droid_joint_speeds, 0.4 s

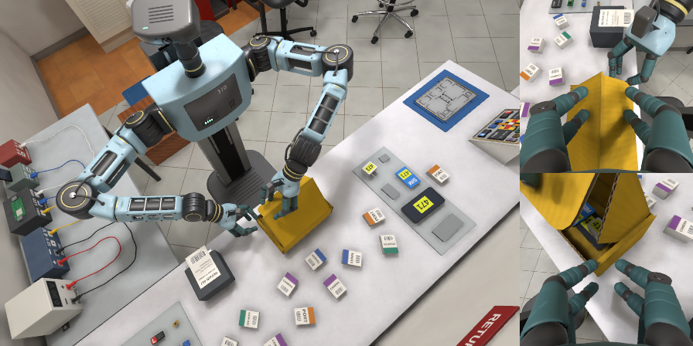R joints 109 69 -124 129 -106 33 -74, 458 -142 76, 42 50 -76, 76 -65 -1, 22, tips 19 -18 131, 19 19 131, -19 19 131, -19 -19 132. L joints 101 28 -97 94 -66 52 -121, 492 -58 173, 6 -61 -79, -100 -3 -6, 48, tips 19 32 131, 19 -32 131, -19 -33 131, -19 33 132. Torso joints 676. Base. Camera 741 -168 962, -42 17 -89, 59 79 -13

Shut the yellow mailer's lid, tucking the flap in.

[0.00, 0.00, 0.00, 0.00, 0.00, 0.00, 0.00, 0.78, 0.000, 0.000, 0.000, 0.000, 0.000, 0.000, 0.000, 0.000, 0.000, 0.000, 0.000, 0.000, -0.05, 0.03, -0.12, 0.12, -0.27, -0.23, 0.08, 0.57, 0.000, 0.000, 0.000, 0.000, 0.000, 0.000, 0.000, 0.000, 0.000, 0.000, 0.001, -0.003, 0.000, 0.000, 0.000, 0.000]
